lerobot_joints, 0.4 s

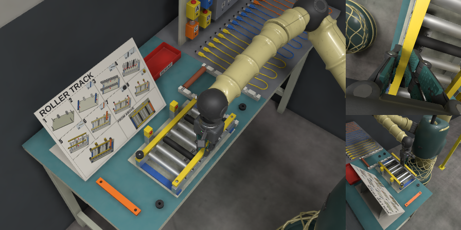R joints 122 26 78 108 -62 -83 -2, 621 48 87, 0 0 -100, 98 -19 0, 18. Torso joints 405. Base. Camera 424 652 1151, 27 -51 -82, -88 -47 0
{"j1.pos": 121.8, "j2.pos": 25.6, "j3.pos": 77.6, "j4.pos": 107.9, "j5.pos": -62.2, "j6.pos": -83.5, "j7.pos": -1.7, "grip.pos": 16, "t1.pos": 405.1, "forward.pos": 0.0, "left.pos": 0.0, "turn_left.pos": 0.0}

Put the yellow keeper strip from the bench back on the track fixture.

{"j1.pos": 121.5, "j2.pos": 25.5, "j3.pos": 76.9, "j4.pos": 108.3, "j5.pos": -62.8, "j6.pos": -82.8, "j7.pos": -1.5, "grip.pos": 8, "t1.pos": 405.1, "forward.pos": 0.0, "left.pos": 0.0, "turn_left.pos": 0.0}
